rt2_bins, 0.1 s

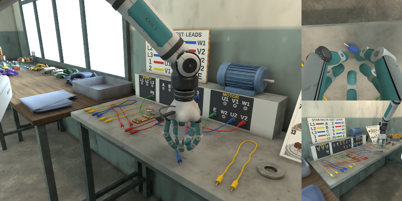R 638 -148 60, 0 0 -100, 62 78 0, 28, tips 0 -22 146, 21 -7 146, 13 18 147, -13 18 146, -21 -7 147. Camera 290 -667 403, 40 86 -31, 91 -42 -1

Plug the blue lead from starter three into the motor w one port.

0 126 128 122 128 128 146 210 128 128 128 128 128 128 128 128 128 128 128 128 128 128 128
